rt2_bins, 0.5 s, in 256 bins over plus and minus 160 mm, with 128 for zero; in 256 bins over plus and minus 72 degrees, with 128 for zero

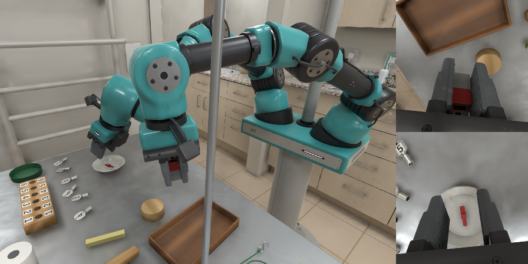R 838 -194 57, 19 -44 -87, -92 -39 -1, 34. L 814 112 126, -8 11 -99, 87 -49 -12, 20. Camera 1030 406 385, -61 -67 -43, -75 67 3

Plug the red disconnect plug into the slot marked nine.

0 128 128 128 128 128 129 162 130 137 131 126 132 97 255
